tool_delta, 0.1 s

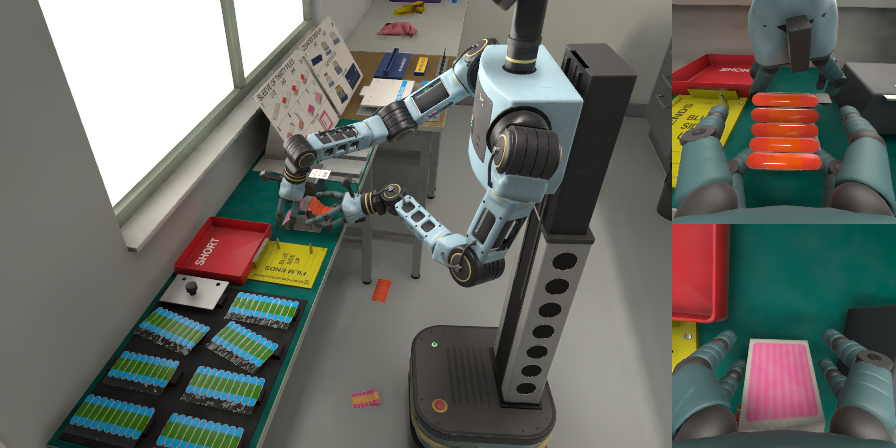R -162 840 1180, -23 96 18, 13 -16 98, 89, tips 18 -57 130, 19 48 131, -19 48 131, -19 -51 131. L -76 823 1142, -93 31 18, 19 0 98, 112, tips 19 66 131, 19 -66 131, -19 -19 130, -19 19 130. Base. Camera 1675, -2 60 80, 100 3 0

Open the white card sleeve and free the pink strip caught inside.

R501499499504498503494t500507500i500500500m500502500r500501499 L500500500500500500500t500500501i500500500m500500500r500500500 B500500500
